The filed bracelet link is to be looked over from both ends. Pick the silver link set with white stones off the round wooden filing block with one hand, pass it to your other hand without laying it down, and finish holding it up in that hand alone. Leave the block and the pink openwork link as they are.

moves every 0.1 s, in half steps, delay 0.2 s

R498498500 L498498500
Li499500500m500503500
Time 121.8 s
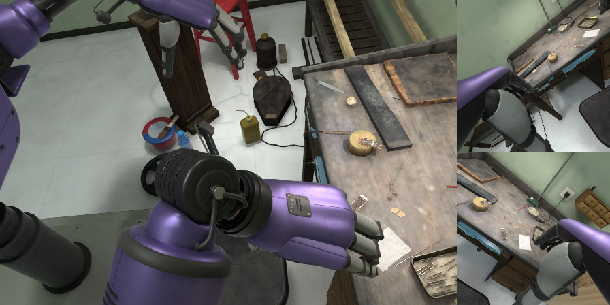C553 R512662312500600500600500504168t526482716i537682718m507683719r478684713l451681680e423638214 L457649434500600500400500496168t526519716i537318718m507317719r478316713l451319680e379616540

Li497500500m500534497r500518502l500504502
Li493500499m501577474r501572489l503539511
Li492500499m503594433r503603448l510593493
Li493500499m503568425r504588407l513606444
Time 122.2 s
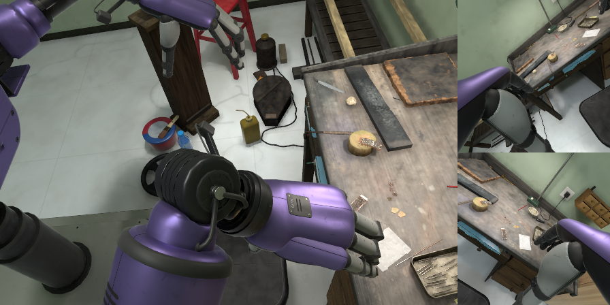C553 R512662312500600500600500504168t526482716i537682718m507683719r478684713l451681680e423638214 L457649434500600500400500496164t526519716i535318718m507338718r478327714l451323682e379616540

Lm503528447r503540419l507565419
Lr502507457l502518439
Lm501502489l499497477
Lm500500492r501500497l501500496
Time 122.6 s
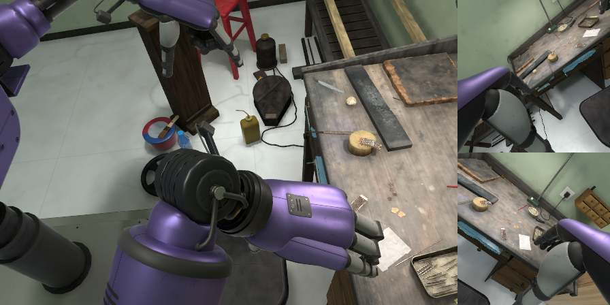C553 R512662312500600500600500504168t526482716i537682718m507683719r478684713l451681680e423638214 L457649434500600501400500496122t526519716i527318717m510423642r482430628l463434633e379615540

Lm500500494r500500498l501500497
Ll501500497
Ll501500497
Ll501500497
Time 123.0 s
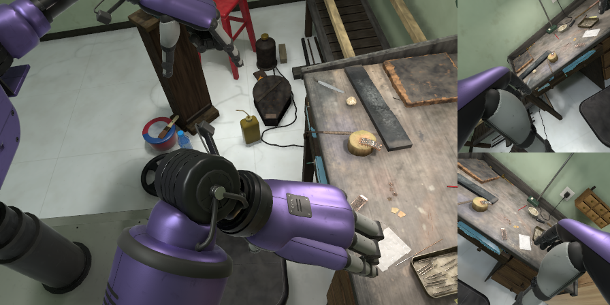C553 R512662312500600500600500504168t526482716i537682718m507683719r478684713l451681680e423638214 L457649434500600500400500496122t526519716i526318717m511424630r483430616l462432609e379616540

Ri498500500m500488500r500497500 Ll501500497
Ri495500500m500455491r500466500l501486507
Ri492500499m501412458r501411475l506438509
Ri492500499m503411421r504393424l512395475
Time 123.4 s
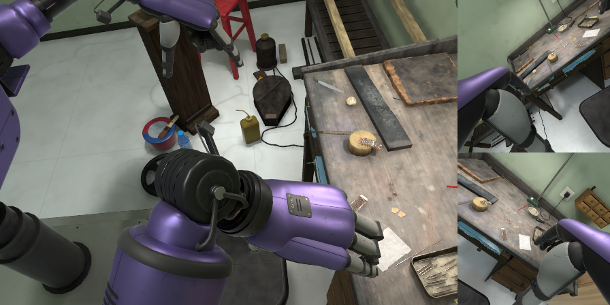C553 R513662312500600500600500504168t526482716i536682718m507676719r478681713l451681680e423638214 L457649434500600500400500496122t526519716i526318717m511424630r483430616l463431605e379616540

Rm504445430r503429409l511407430
Rr503476438l506455418
Rm501496488l500493449
Rm501499491r501500496l501501487
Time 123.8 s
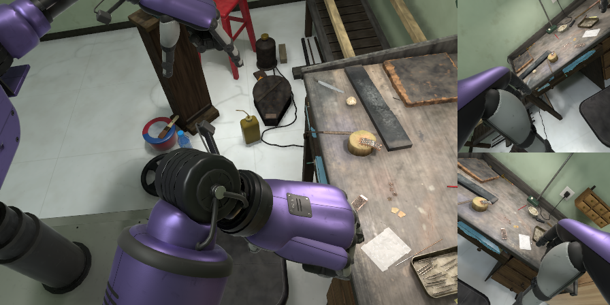C553 R512662312500600500600500503122t526481716i527682717m510578641r481569630l463567638e423638214 L457649434500600500400500496122t526519716i526318717m511424630r483430616l463431605e379616540

Rr501500496l501500497
Rl501501497
Rr500500496l501500497
Rt500501500i500497501r500501497l500501498 Lt500499500i500503501
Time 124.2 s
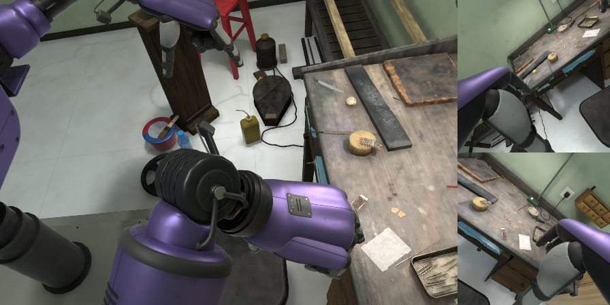C553 R513662312500600500600500504122t526481716i527682717m511576630r483569620l463567607e423638214 L457649434500600500400500496122t526519716i526318717m511424630r483430616l463431605e379616540

Rt500509501i500484502 L500498498t500491501i500517502
R496498502502502498500t500512501i500481502 L504500496500498500500t500488501i500519502
R494498501504502498500t500516501i500485501 L511500493500496500500t500484501i500515501
R492498503504504498500t500514501i500488500 L519500490500494500500t500486500i500512500
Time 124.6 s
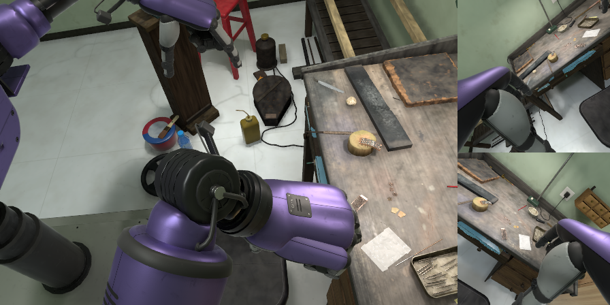C553 R512662312500600500600500503110t526487717i527671719m511576630r483570616l463569604e423638214 L458649434500600500400500496110t527513717i526330719m511424630r483430616l463431605e379616540

R491498505506506497500t500513500i500488500 L529500487498492498500t500487500i500512500
R489498507510508497500t500512500i500489500 L536502483498490498500t500487500i500511500
R487500507512508497500t500511500i500488500 L544504480498488498500t500487500i500512500
R487500509512508497500t500511500i500488500 L551506475498488498500t500488500i500512500
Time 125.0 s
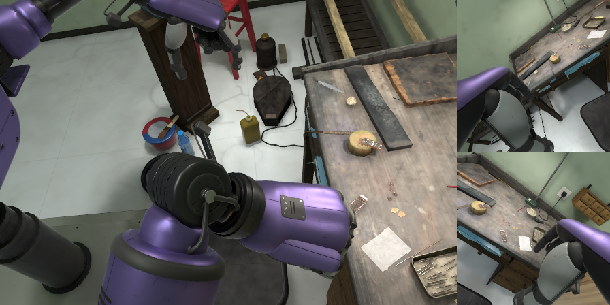C553 R511662313503600505600497499083t527505718i527653720m511576630r483570616l463569604e422640212 L463649432500600499400500491084t527495717i527347719m511424630r483430616l463431605e383616536

R487500511513510495500t500511500i500489500 L553506475500488496500t500489500i500512500
R487500513513510495500t500510500i500488500 L551506475498486496500t500489500i500512500e542506458
R485502511512510497500t499510500i499488496 L551504475499486494500t500489500i500512495e540502456
R487500509512510497500t500510500i500488490 L552504477499486494500t500490500i500512488
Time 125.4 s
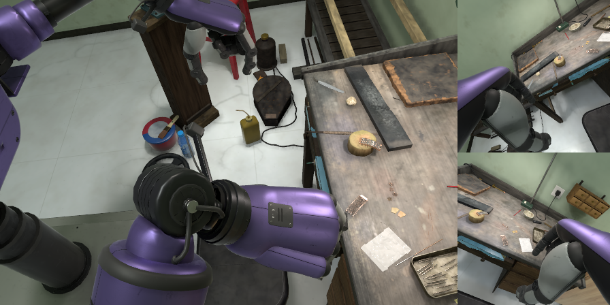C553 R510662316506599513600494493065t527517718i527641720m511576630r483570616l463569604e420645210 L473651427499600498401499483064t527482717i527360720m511424630r483430616l463431605e392616529

R487500509512508497500t500510500i501489483 L552506477499486494500t500491498i502512481
R487500509512508497500t500510494i502489483 L553508475499486494500t500490491i502511484
R485500511512510497500t500510488i502490489 L553506475499486494500t500491487i502510491
R485502511512510497500t501510483i501491496 L552506477499486494500t500494488i501509497
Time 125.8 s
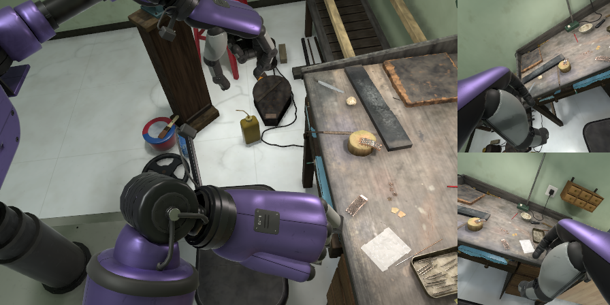C553 R507663319512596523598491484042t526531718i528622705m511576630r483570616l463569604e418650208 L486652421500600497404499471040t527467716i528379703m511424630r483430616l463431605e399616520

R485502511512508497500t501507487i500498499 L550506477499486494500t500498494i501505499
R487502511512508497500t502508489i501497499 L551506475499486494500t502493493i501504500e533506451
R487502513513510495500t502509494 L553508475499486494500t501492498i500503499m500500499r500500499l500500499e531504451
R485502513513510495500t501504501i501497499r500500499 L552506477499486494500t501491498i501509497m500500495r500499496l500500496
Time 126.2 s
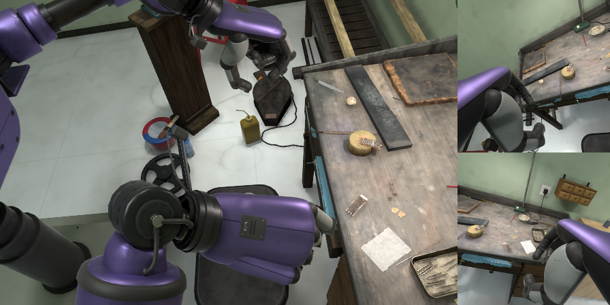C553 R505663321518593532596490475025t528544700i529614698m511576630r483570616l463569604e416655207 L498654416501600496408499462027t527459703i530388698m511424630r483430616l463431605e407616510

R485502513510510497500t499503503i501491497m500500496r500501496l501500497 L552506477499486494500t501498497i499500500m500500501r500499500l500501500
R485502511510508497500t500498500i500499501m499500500r500500499l501500500e495522506 L551510475497486494500t500501497i500501500m500500501r500500501l500500501
R487502511512508497500t501502497i499501501e494524503 L551512475499486492500t501495496i499496502m500499503
R485500511513510495500t501504497e491528505 L550510477499486492500
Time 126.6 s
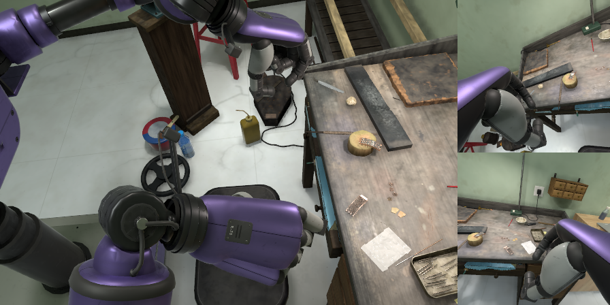C553 R502664324524589539594489466017t528549699i530608696m511576627r483570614l463569603e414660208 L510656411502600494412499452017t529451699i530392697m511424628r483429614l463432603e413615499

R485500513513510495500e493526509 L550508477499486492500i500499500l501500500
R485502513512508497500m500500501e491530509 L550508477499486494500
R487504511512508497500e491532509 L552512477499486494500
R487504511513510495500e491532509 L553512475499486492500
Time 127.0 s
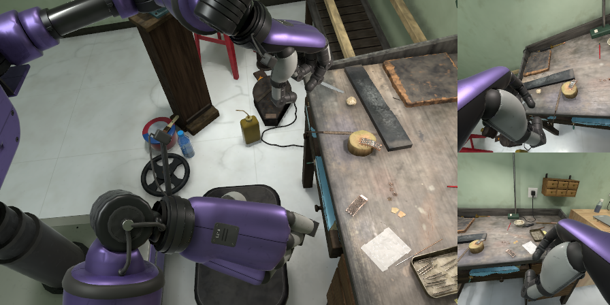C553 R500664326530584544591489459015t529552696i530611698m511576629r483570615l463569604e412665207 L520658406503600494417499444014t529447696i530389698m511424629r483430615l462431604e418615488

R485502513513510495500 L550512477497486492500
R485500513513510495500 L550512477497486492500
R485502513512510497500 L550516477499486492500
R485504513512508497500 L548518476501486492500
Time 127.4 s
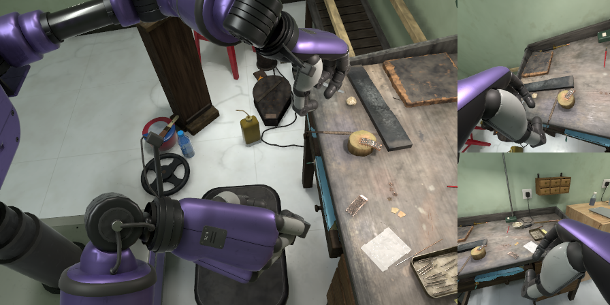C553 R498664330538578551586491450014t529553696i530611698m511576630r483570615l463569604e410671209 L534661401504600492424498435013t529446696i530389698m511424629r483430615l463432604e423615475

R485502515513508495500 L548516476499486492500e513508425
R487502513513510495500i501500500r499500500 L548516476499486490500e511506423
R487502513513510495500 L548518478499486490500
R485504513513510495500 L548524478499486490500
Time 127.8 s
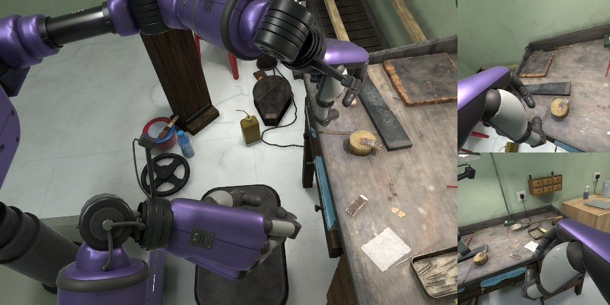C553 R496664332544571555582493443014t529553696i530611698m511576630r483570615l463569604e408677212 L545666395505599491431497428013t529446696i530389698m511424629r483430615l463432604e426615460

R485504513513508495500i499500500 L544526480499488492500
R487502515513508495500 L540528480501490492500
R487500511510508497500 L534526483e498510417
R489502509508508497500 L525528486e498508436
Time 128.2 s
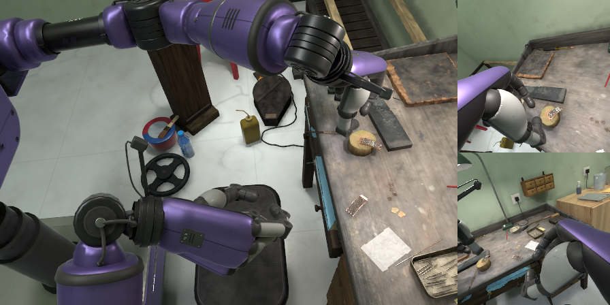C553 R493665335551563558577496437014t529553696i530612698m511576630r482570615l463569604e406683215 L556671391506599490438496422013t529446696i530389698m511424629r483430615l463432604e428614443

R491500509508506497500e495516510 L519526492501498490500e497512449
R491500509508504499500 L513524495
R491500507506504499500 L506518497
R491502507504504498500 L500516500
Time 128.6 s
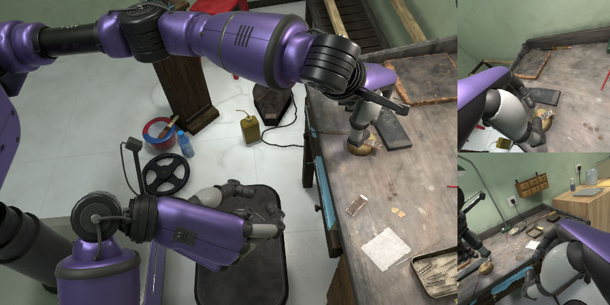C553 R492665337556558559573498432014t529553696i530612698m511576630r482570615l463569604e405687218 L562678388508599491440497420013t529446696i530389698m511424629r483430615l463432604e427614431

L498514500
L496510502
R498496502502500500500 L494504501
L494500501
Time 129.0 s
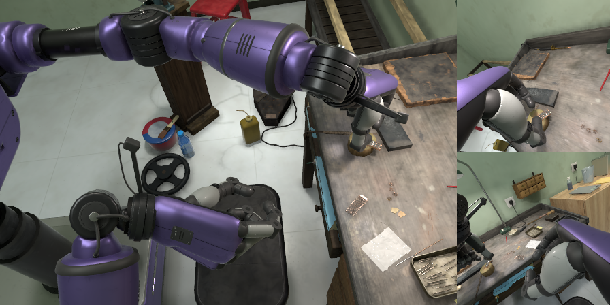C553 R491665338558556559572500430014t529553696i530612698m511576630r482570615l463569604e405689220 L563681387510599491440499420013t529446696i530389698m511424629r483430615l463432604e427616430

hold
hold
hold
hold
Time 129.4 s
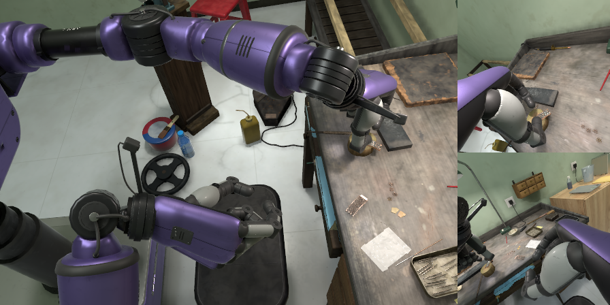C553 R491665338558555560572500430014t529553696i530612698m511576630r482570615l463569604e405690220 L563682388511599491440499420013t529446696i530389698m511424629r483430615l463432604e427617431

hold
R496496502 L494494501
hold
hold
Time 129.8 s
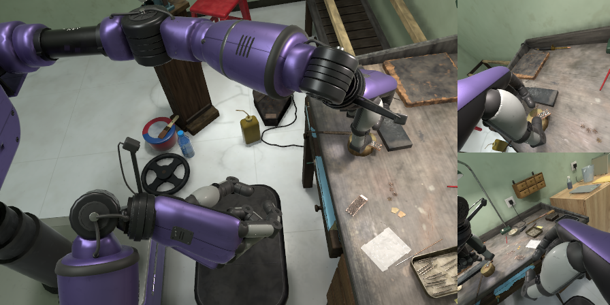C553 R491665338558555560572500430014t529553696i530612698m511576630r482570615l463569604e405690220 L563682387510599491440499420013t529446696i530389698m511424629r483430615l463432604e427617431

hold
R498498500
L494500499
L496504502
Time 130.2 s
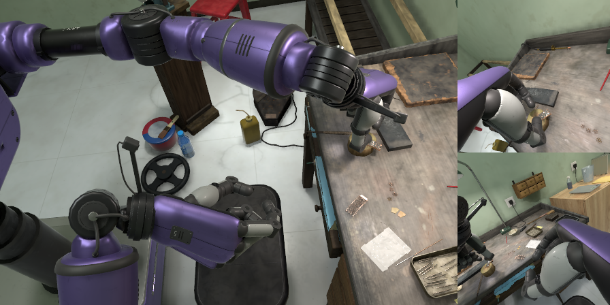C553 R491665338558555560572500430014t529553696i530612698m511576630r482570615l463569604e405690221 L563681388510599491440499420013t529446696i530389698m511424629r483430615l463432604e427617431

L498514502
L498526504
L496530502
L496526502
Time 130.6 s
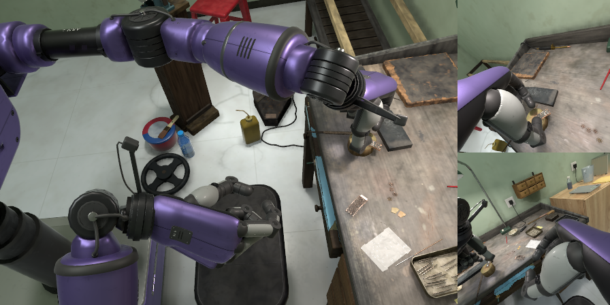C553 R491665338558556560572500430014t529553696i530612698m511576630r482570615l463569604e405690221 L563684388510599491440499420013t529446696i530389698m511424629r483430615l463432604e427617431

L496518502
L494512501500500498500
L494506501
hold
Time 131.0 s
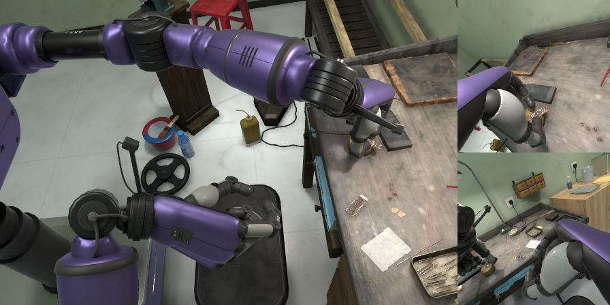C553 R491665338558555560572500430014t529553696i530612698m511576630r482570615l463569604e405690221 L564689388510599491440499420013t529446696i530389698m511424629r483430615l463432604e427621431

hold
Lt500497500i500505500
hold
L494498499t500497500i500505500
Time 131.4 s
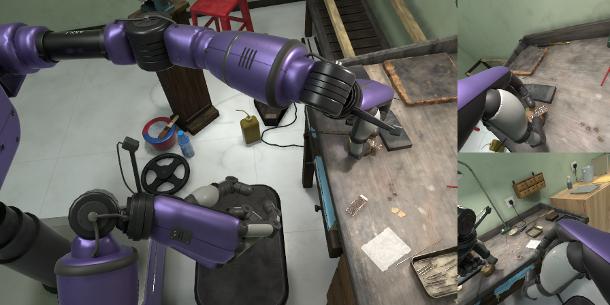C553 R491665338558555560572500430014t529553696i530612698m511576630r482570615l463569604e405690221 L564690388511599491440500420013t529446696i530389698m511424629r483430615l463432604e428622432

Lt500497500i501505500
Li501505500
Lt500497500i501505500
Lt500497500i500505500
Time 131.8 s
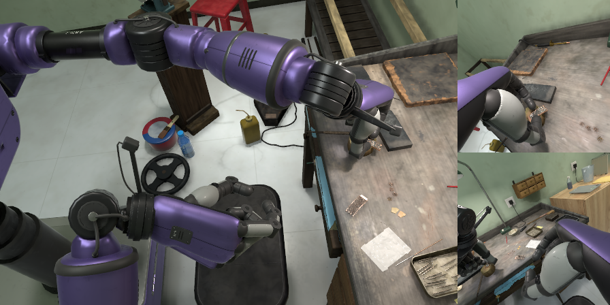C553 R491665338558555560572500430014t529553696i530612698m511576630r482570615l463569604e405690221 L564690388511599491440500420007t529442696i531395698m511424629r483430615l463432604e428622432

Lt500496500i500505500
Lt500496500i500505500
Lt500500499i500501499
Lt500498498i500503498m500500499r500500498l500500498
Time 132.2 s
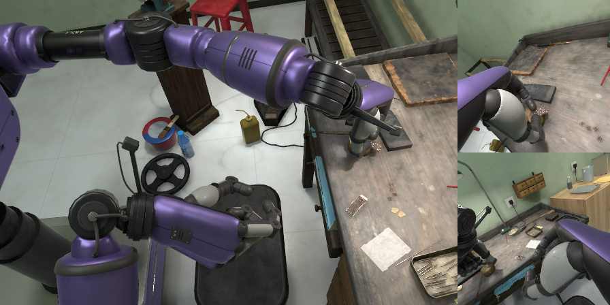C553 R491665338558555560572500430014t529553696i530612698m511576630r482570615l463569604e405690221 L564690388511599491440500420001t529439696i531400699m511424629r483430615l463432604e428622432

Lt501496497i501505497m500501494r500500495l501500495
Lr500500495
Lt501494498i501506498m500500494r500500495l501499496
Lm500500494r500499495l501499496
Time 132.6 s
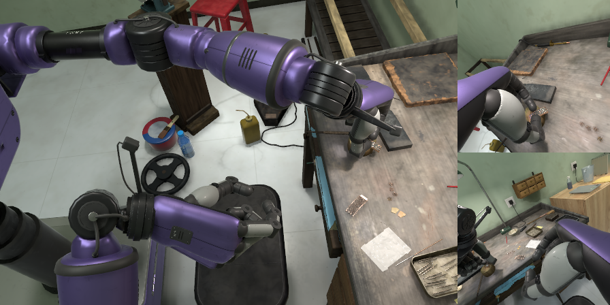C553 R491665338558555560572500430014t529553696i530612698m511576630r482570615l463569604e405690221 L564690388511599491440500420001t529440696i531401698m511424626r483430612l463431601e428622432

Lm500500494r500499495l501499496
Lm500500495r499499495l501499496
Lm500500495r499499495l500499496
R502498502 L494496499m500500495r499499495l500499496
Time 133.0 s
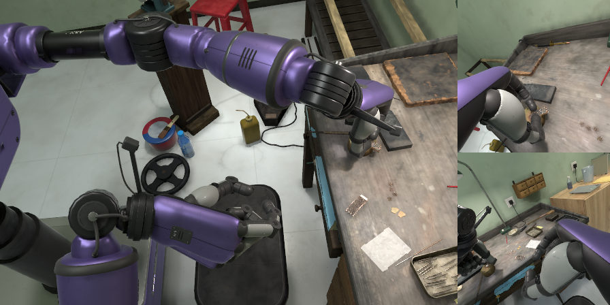C553 R491665338558555560572500430014t529553696i530612698m511576630r482570615l463569604e405690221 L564690388511599491440500420001t529439696i531401699m512424618r483430606l463430596e428622432

R506496505 L494492499m500499495r500499496l500499496
R511494509500498498500 L494488501i501506497m500499496r500498497l500499497
R517492514500496498500 L496482502m500498497l500498498
R527492517500494500500 L494478501m500498498r499498498
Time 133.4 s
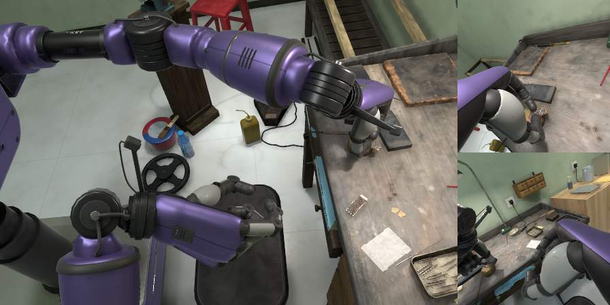C553 R492665339558555560572500431014t529553696i530612698m511576630r482570615l463569604e405690221 L564690388511599491440500420001t529439696i531401699m512423612r483429600l462429591e428622432

R532490519500494500500e510488503 L494474499500504500500
R536488522500494500500 L494472501500516500500r499497499l500500499
R540488524500492498500 L496470502500528500500e502496524
R542488526500492498500 L496470504500534500500e503496534
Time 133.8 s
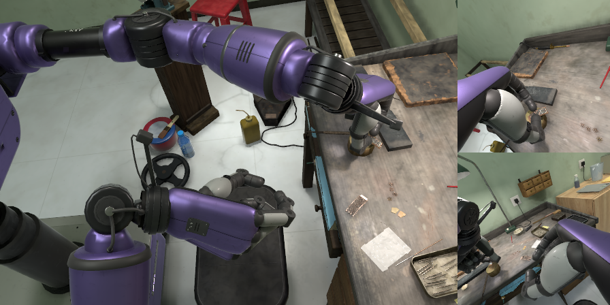C553 R498663343555556562575500434014t529553696i530612698m511576630r482570615l463569604e407688222 L564685388511599491438500422002t529439696i531401699m512421610r482427599l462427589e428620433

R540488524500492498500 L494468501498534502500
R540486524500492498500 L492464501498534502500
R540486524502494498500 L492464501498532502500
R540486524502494498500e511490513 L492468501498532500500
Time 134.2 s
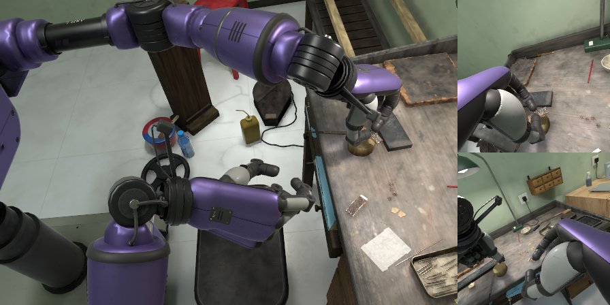C553 R506662349551556565579500438014t529553696i530612698m511576630r482570615l463569604e410684225 L563680388509599491423501437002t529439696i531401699m512421610r482425598l461427589e428617446

R540488524502494498500e511488511 L490470501498532500500
R542488524500494496500e511490515 L488468501498534502500
R540488524500494496500e510492519 L488468501498534502500
R540488522502494498500e510492519 L488470501498532500500
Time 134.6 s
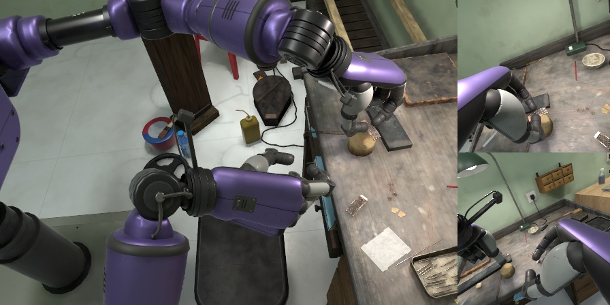C553 R516659355546556568583500444014t529553696i530612698m511576630r482570615l463569604e413680228 L561673388506599489408502461002t529439696i531401699m512421610r482425598l461427589e427616457

R542486524502494498500e512492521 L488470501498532500500
R542486524500494498500e512490523 L488470501498532500500
R540488524500494496500e512490523 L486470499498532502500
R540486524502494496500 L484470500498532502500
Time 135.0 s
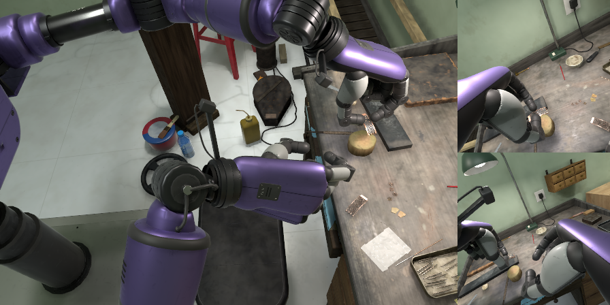C553 R526657361542556571586500449014t529553696i530612698m511576630r482570615l463569604e417677231 L559667388503599489401502485002t529439696i531401699m512421610r482425598l461427589e425615465

R540488524502494498500 L484472498498532500500
R542488524502494498500 L484472498498532500500
R540486524502496496500 L484474500500532502500
R540486522500496496500e513484529 L484472500500532502500
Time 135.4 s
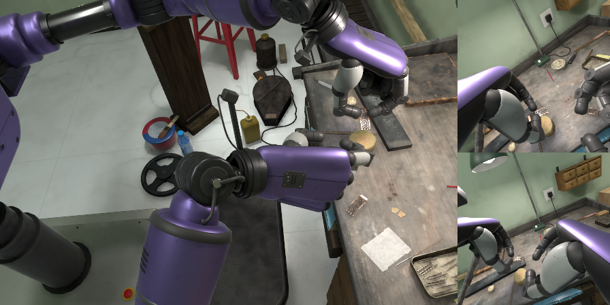C553 R534656366538556573589500454014t529553696i530612698m511576630r482570615l463569604e420672236 L556661387501599489400502507002t529439696i531401699m512421610r482425598l461427589e424615470

R540488522500496496500e513482529 L484472498500530500500
R534488519502496498500e511486529 L488476499498526500500
R523492514502498498500e508494525 L492480499498520500500
R515494507 L494488499500512502500
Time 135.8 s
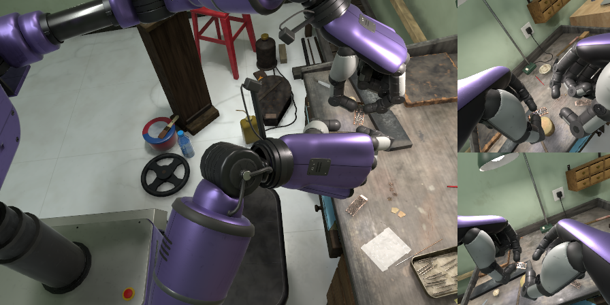C553 R544653373533556576592500460014t529553696i530612698m511576630r482570615l463569604e423667241 L553655387498600491406501533002t529439696i531401699m512421610r482425598l461427589e424614472

R508496505 L496492500500506502500
L496492500
hold
R498498500 Lt501496499r500500499
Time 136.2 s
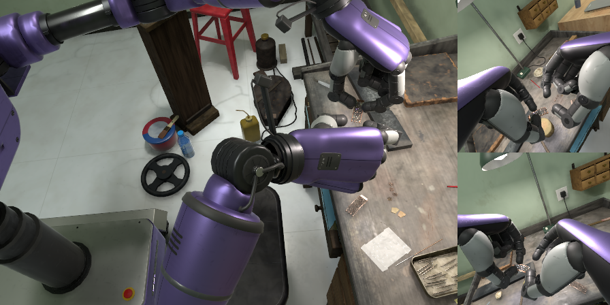C553 R547652375533556576592500461014t529553696i530612698m511576630r482570615l463569604e425665244 L552653387496599491409500542002t529439696i531401699m512421610r482425598l461427589e424613470

Lt500497500i500504498m500500502r500500501l501500501
Lt500498499m500501505r500501503l502501504
Lt500497499i500503498m500502506r500502505l502502505
R500500502500498500500 Lm500501505r500502504
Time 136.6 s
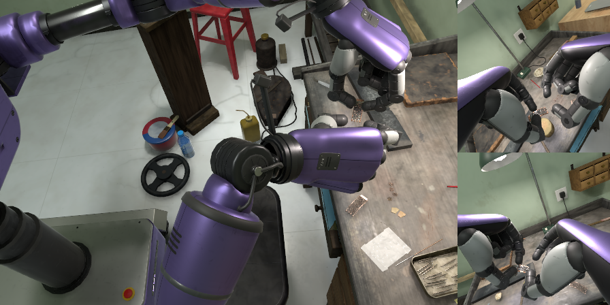C553 R547652375533556576592499460014t529553696i530612698m511576630r482570615l463569604e424666244 L552653387496599490409500541003t529440696i531401698m512421610r482425598l461427589e424613470

R501504506500496502500 Lm500501504r500501503l501501503
R505508513502494502500
R506512519502494504500
R508514521502494504500
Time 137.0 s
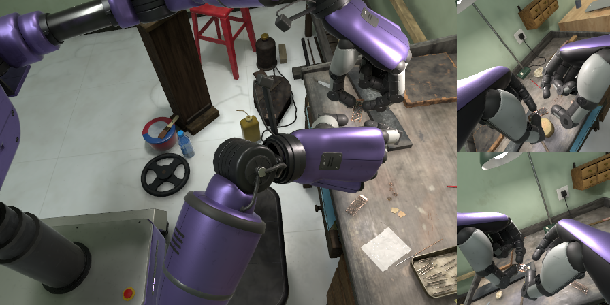C553 R548653376531556577593500462014t529553696i530612698m511576630r482570615l463569604e425666244 L552653387496599490409500541002t529440696i531401698m512423617r483427604l462429594e424613470

R508514521502494502500
R506512517
R503510514500500500500
R499506512
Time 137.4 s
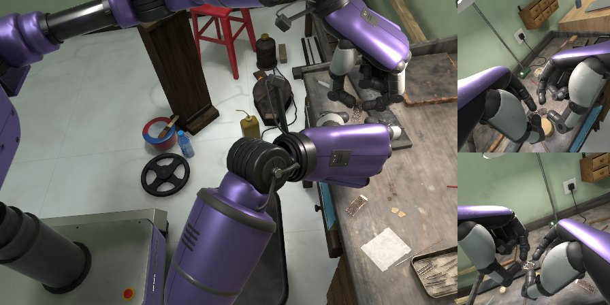C553 R550657380525556579595503467014t529553696i530612698m511576630r482570615l463569604e425665247 L552653387496599490409500541001t529440696i531401698m512424618r483427605l462429595e424613470

R499502508
hold
hold
hold
